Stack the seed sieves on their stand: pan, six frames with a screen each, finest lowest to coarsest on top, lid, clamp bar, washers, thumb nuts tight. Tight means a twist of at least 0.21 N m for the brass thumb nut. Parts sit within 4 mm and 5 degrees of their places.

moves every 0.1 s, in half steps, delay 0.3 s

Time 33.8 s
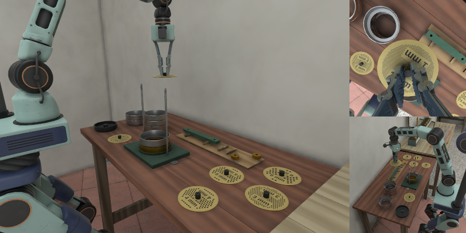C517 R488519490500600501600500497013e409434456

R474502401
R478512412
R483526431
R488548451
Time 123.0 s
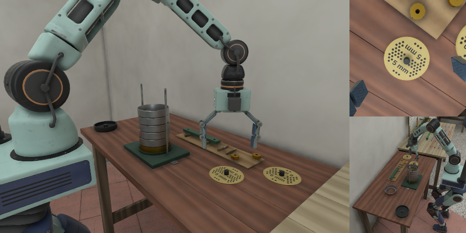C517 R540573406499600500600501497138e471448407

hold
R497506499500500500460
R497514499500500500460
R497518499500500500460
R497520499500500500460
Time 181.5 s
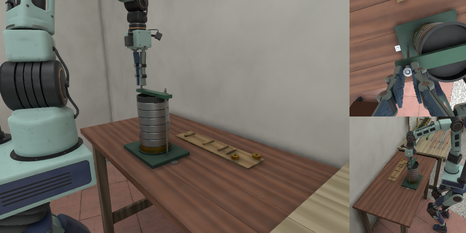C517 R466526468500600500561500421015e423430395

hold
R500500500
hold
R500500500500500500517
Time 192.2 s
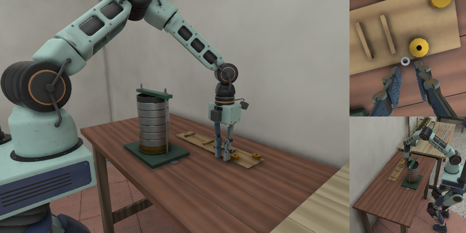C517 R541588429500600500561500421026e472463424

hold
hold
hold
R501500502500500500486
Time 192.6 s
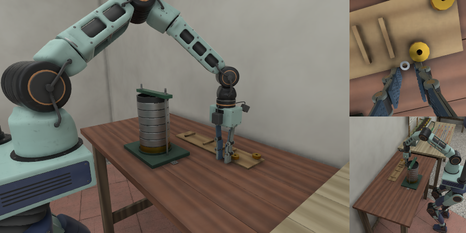C517 R542590429500600500561500421026e474464425

hold
hold
hold
hold
hold
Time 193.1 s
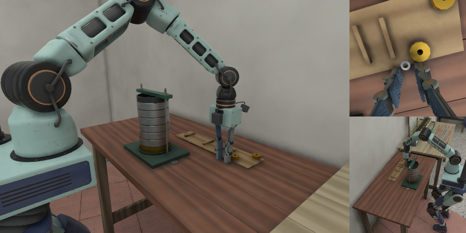C517 R542590429500600500561500421019e474465425

R500488500
R500474500
R497454499
R490436499
R475420501
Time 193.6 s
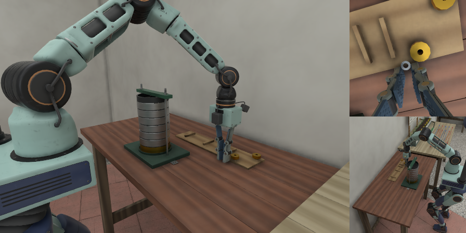C517 R542590429500600500561500421014e473464425

R460412504e441444485
R448410504e433444480
R444410504e433446471
R444410504e433448464
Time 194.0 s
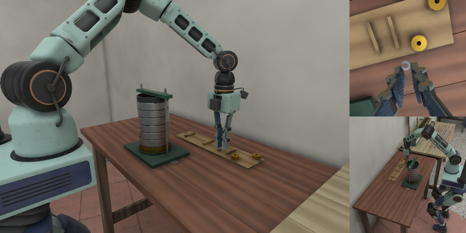C517 R539576430500600500561500421014e467456421

R444410504e437450459
R444412504e440454453
R444412504e443460446
R442412505
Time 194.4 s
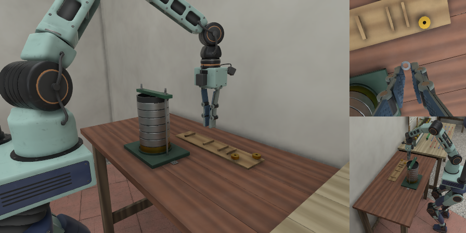C517 R527556430501600500561500421014e451443415

R439412505
R437414504
R437420504
R435432505
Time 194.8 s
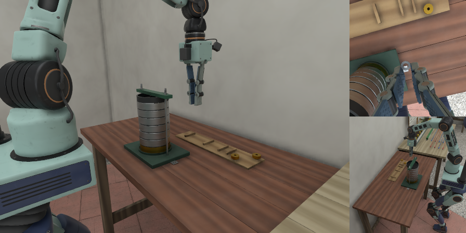C517 R515536432501600500561500421014e438433401

R434448508
R436474507
R442496505
R462512503
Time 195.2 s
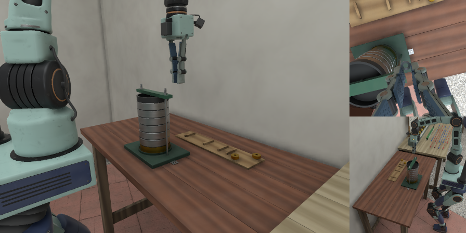C517 R500518432501600500561500421014e431427381

R480520503
R492514503
hold
R500500500
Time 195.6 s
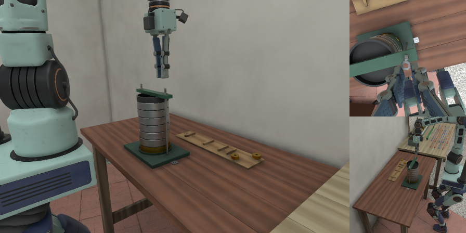C517 R489516433501600500561499421014e431426369

hold
hold
R502506499
R503514498
R503526498
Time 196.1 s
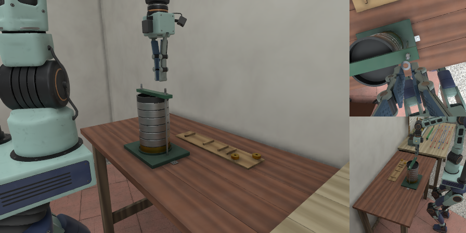C517 R488518433500600500561500421014e431426369

R503530498
R502526499
R501516502
R500508500
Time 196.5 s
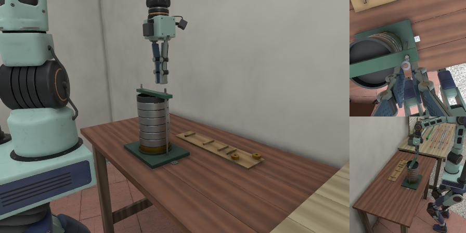C517 R488521433500600500561500421014e431426371

hold
R500500500
hold
hold
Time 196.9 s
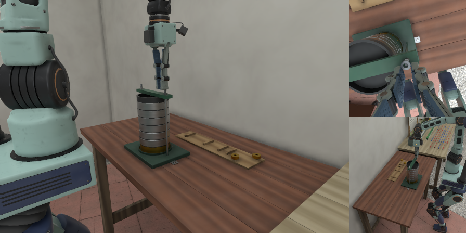C517 R489525433500600500561500421014e431426373

hold
R500504500
R500508500
R500512500
R500514500
R500518500
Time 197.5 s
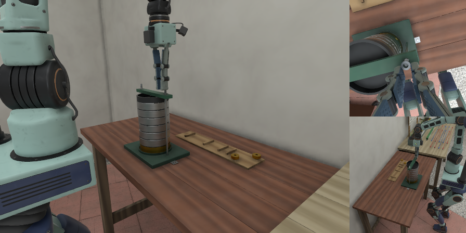C517 R489525433500600500561500421014e431426373

R500516500
R500510500
hold
hold
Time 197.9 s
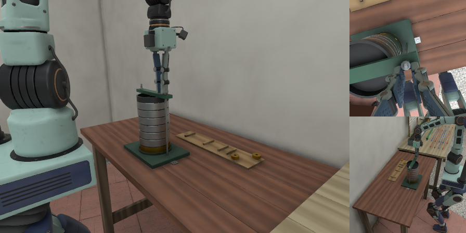C517 R489529433500600500561500421014e431426375

R500502500500500500518
hold
hold
hold
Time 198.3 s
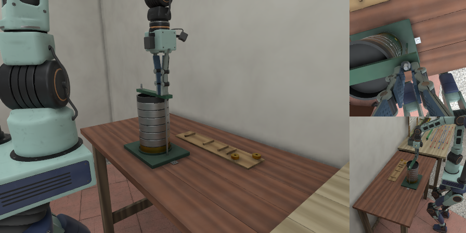C517 R489530433500600500561500421014e431426375

hold
hold
R500496500
R500484500
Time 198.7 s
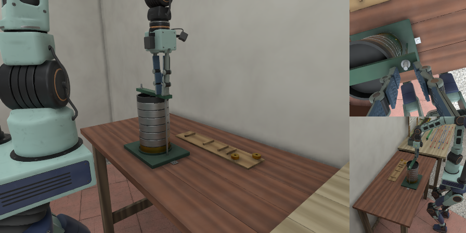C517 R489530433500600500561500421031e431426375

R506466499500494500500
R518450498500484500500
R531452497500476500500
R541472498500470500500
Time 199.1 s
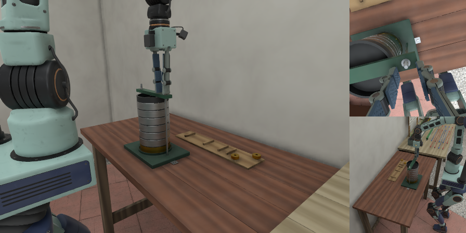C517 R489527433500600500562500421032e431426374

R546496498498464501500
R547510496498462501500
R547520496500464500500
R547526496501464497500e510510557
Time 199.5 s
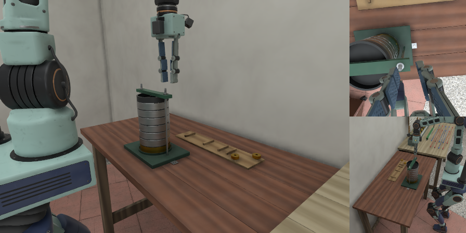C517 R496519433500600500576500435032e431426376

R547530496501462497500
R546534498499464498500
R547538496500464500500
R547540496502464499500
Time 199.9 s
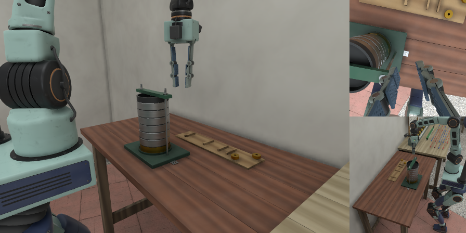C517 R507524432500600500591500459032e433428389

R549542495501462497500
R546544495501462497500
R547546496501464497500
R546546498500464500500
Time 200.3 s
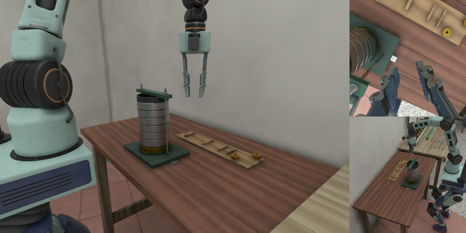C517 R517532431499600500599501486032e439432400

R547548496500464500500
R548550498501464497500
R547548496501462497500
R546546498501464497500
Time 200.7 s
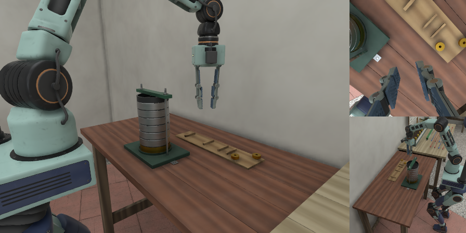C517 R527543431499600500599501515032e449438407

R547548496502464499500
R546548495502464499500e546534514
R546550495501464497500e545536512
R547550496501462497500
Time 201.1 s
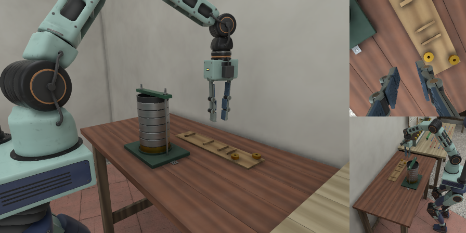C517 R538554430500600500591501542032e460444412

R545556496499466498500
R536568497499474498500
R523564500502482499500
R510544501502492499500
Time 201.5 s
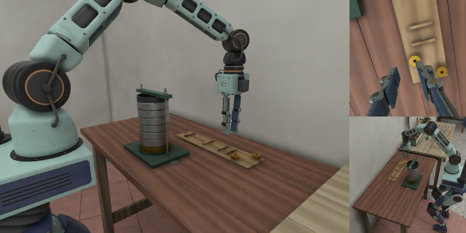C517 R548565429500600500576500565032e471452414

R503524501
hold
hold
hold
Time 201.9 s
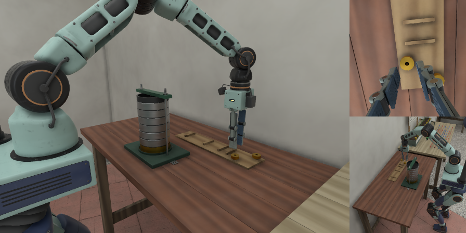C517 R552577429499600500568501574032e479460415

R500500500
R500504500500494500512
R499510498500486500500
R499518498500478500500
